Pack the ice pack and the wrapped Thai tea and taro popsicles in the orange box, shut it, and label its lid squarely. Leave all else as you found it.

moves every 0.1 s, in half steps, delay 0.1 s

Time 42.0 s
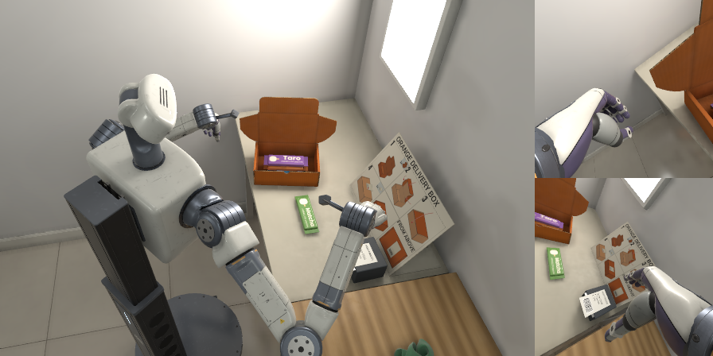C547 R562753447502600507557493582096t515488623i521606624m504606625r487607622l472604602e518750360 L443788579509600502517501401015t515468624i521438626m504438625r487438622l472436610e369778547

B500500521
hold
hold
hold
hold
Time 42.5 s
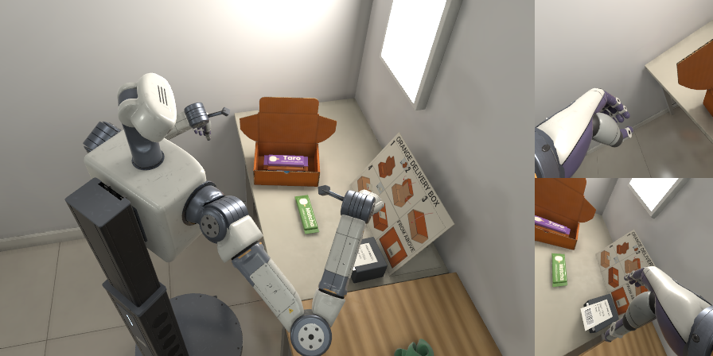C547 R562753452501600508554493584096t515488623i521606624m504606625r487607622l472604602e521750364 L438788579509600503520501402015t515468624i521438626m504438625r487438622l472436610e365778546

hold
hold
R498510524504496499500t500510501i500490501m500489500r500489500l500492504 L509498516503506494500t500511500i500489500m500489500r500491500l501491500
R495522548509494497500t500512501i500488501m500488500r500488500l500491505 L522496532508514488500m500488500
R497530571513490496500t500514501i500487500m500488500r500489500 L531492542509518483500t500509500r500490500l500491500
R497534588514488495500t500504501i500499500m500499500r500495500l500495502 L541484544511520482500l500495499
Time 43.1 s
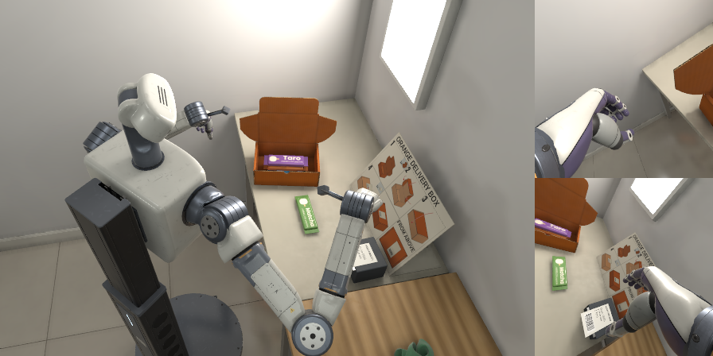C547 R562756459502599512551489585082t515498624i521594625m504596625r488596622l472597606e523750366 L442787584515599505514503401034t515477624i521429626m504428625r487430622l473428610e363777546

R495534600514488495500t500515501i500493501m500496500r500495500l501495502 L552468541512518483500i500499500
R495530606514486495500t500505500i500497500m500499500 L560454532510516488500
R497522588510488496500t501516499i500490500m500495500e551436529 L550456519506510492500
R498512565509492497500t500495499i500501499m500497500e543426523 L537466507503504497500
R497506549507496499500e532448522 L525468501504502499500
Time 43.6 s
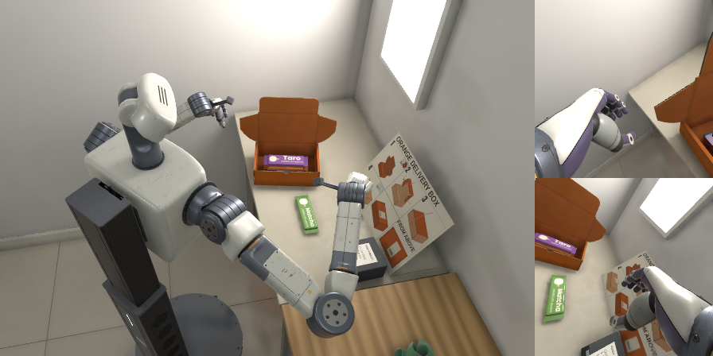C547 R561764484504597522540478589059t516514625i521585626m504591625r488590622l473591608e535734372 L455778592526596510501510400037t515479624i521427626m504426625r487426622l473424609e371774551

R498506545506496497500i500504500e520508533 L525468501
R501508559506494497500e512580560 L531464501501502499500
R500510585507490499500e511608591 L545450499501504499500
R499510605506488497500 L554438499504506499500
R499508613504488496500 L558432501503506497500
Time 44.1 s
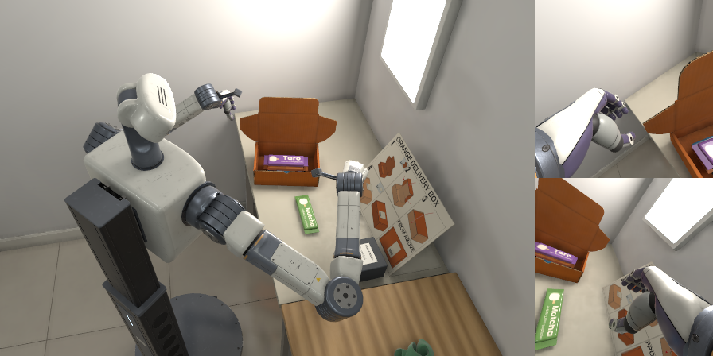C547 R561766502504596528534473590070t515505624i521589626m504589625r488590622l473591609e540751392 L465767592527595512499512401038t515479624i521427626m504426625r487426622l473424609e384770555

R496506616506488495500 L558430501502508496500e564460525
R496506616507488496500 L561434498502508496500
R499506619506488497500 L569438498503508494500
R503508618506490497500 L578446499502506496500
R503508618506490497500 L582454497499506499500
